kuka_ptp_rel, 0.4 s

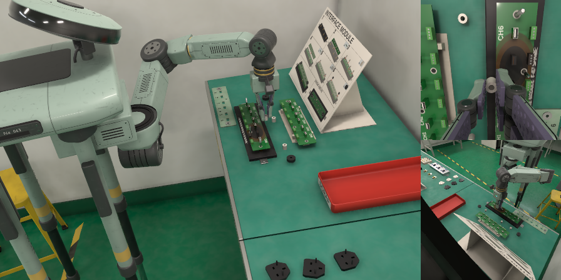R joints -75 106 74 110 69 99 60, 643 129 97, -1 0 -100, -99 14 1, 11. Torso joints 569. Base. Camera 253 -1074 939, 13 79 -59, 96 -24 -11

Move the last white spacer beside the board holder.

PTP_REL {A1 4.66, A2 -3.30, A3 6.48, A4 -2.99, A5 5.64, A6 -3.92, A7 0.43}
GRIP(1.7)
